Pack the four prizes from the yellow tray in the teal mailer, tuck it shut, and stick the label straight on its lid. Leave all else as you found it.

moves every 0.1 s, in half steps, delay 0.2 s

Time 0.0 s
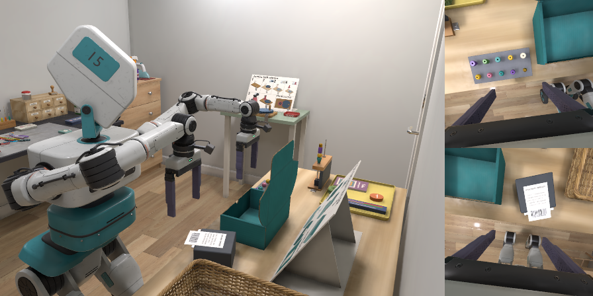C519 R472641513500600500453500412128e431585451 L527648602500600500453500412128e465586645

hold
R500496500 L500496500
R500488500e500488500 L500488500e500488500
R500476500e500474500 L500476500e500474500
R500464500e500464500 L500464500e500464500
R500454500e500458500 L500456500e500458500
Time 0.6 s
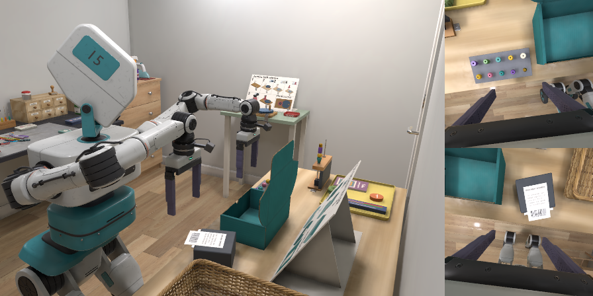C519 R472639513500600500453500412128e430584451 L527646602500600500453500412128e465585645

R500448500e499454502 L500448500e498454499
R500454500e499456502 L500454500e500456500
R500456500e500458500 L500456500e500458500
R500458500e500458500 L500458500e500458500
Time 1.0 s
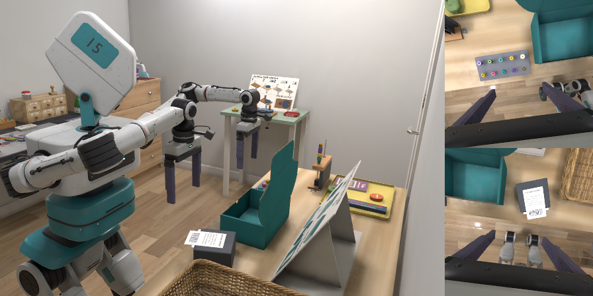C519 R472629513500600500453500412128e430575451 L527636602500600500453500412128e465576645

R500458500e500458500 L500458500e500458500
R500460500e500458500 L500458500e500458500
R500460500e500458500 L500460500e500458500
R500460500e500460500 L500460500e500458500
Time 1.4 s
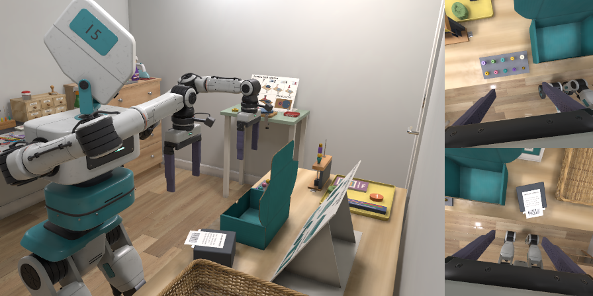C519 R472620513500600500453500412128e430565451 L527627602500600500453500412128e465567645

R500460500e500460500 L500460500e500460500
R500462500e500460500 L500462500e500460500
R500462500e500460500 L500462500e500460500
R500460500e500460500 L500460500e500460500
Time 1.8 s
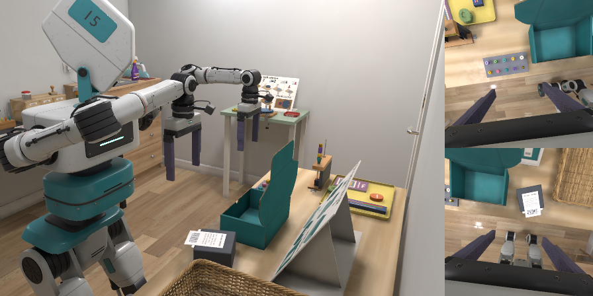C519 R472611513500600500453500412128e430556451 L527618602500600500453500412128e465557645

R500458500e500460500 L500460500e500460500
R500462500e500462500 L500464500e500462500
R500472500e501466498 L500472500e501466503
R500484500e501476498 L500482500e501476503
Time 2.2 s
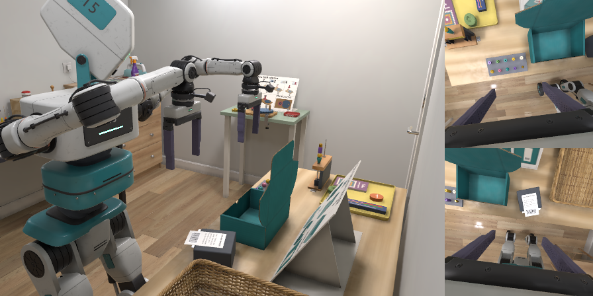C519 R472602513500600500453500412128e430547451 L527609602500600500453500412128e465549645

hold
hold
L500500500
hold
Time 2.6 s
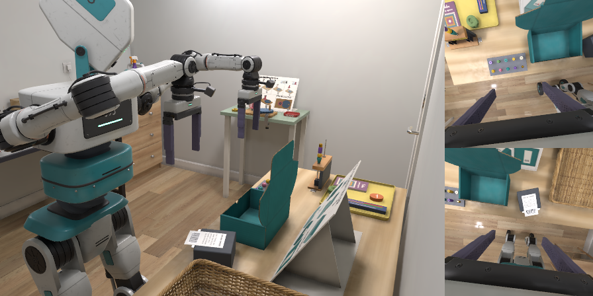C519 R472599513500600500453500412128e430542451 L527606602500600500453500412128e465543645

hold
R498496478500506500500 L506496497497510494491
R496494452497514501500 L513494493491522486475
R493490428495522502500 L517494489490534481500
R493486412495530502500 L521494486487540477473
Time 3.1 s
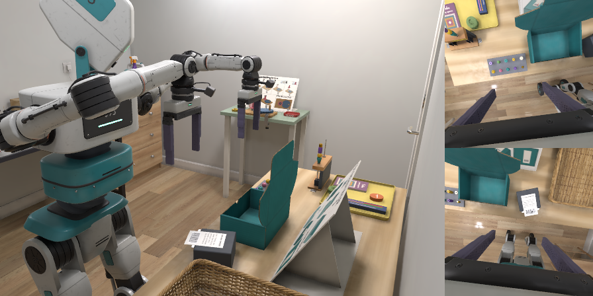C519 R472599511500600500452500413128e430542450 L527606602502600499451500413128e465545646

R493484403497534501500 L525494488489544474500
R495482400497534501500 L524498490493544471487
R497478401496536498500 L524500493496544470500
R498474402496538498500 L526504494500544470490
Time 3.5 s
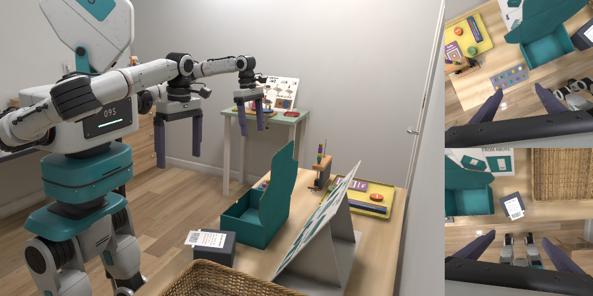C519 R470596493499600497434497425128e423542439 L532605600517598488428503431089e462556652

R501468405499540497500e455490462 L527508496504544471500
R505464407500542496500e453478470 L527512501507542470494
R509458416503542495500e457476479 L527518505511542472500
R512456431506540494500 L525524509514540474500
